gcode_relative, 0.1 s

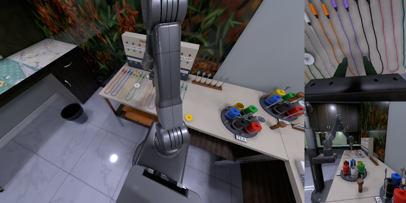R 431 198 95, 0 0 -100, -21 -98 0, 41. Base. Camera -102 27 699, 53 21 -82, 37 -93 0

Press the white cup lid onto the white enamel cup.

G91 G1 X2.9 Y23.9 Z-2.0
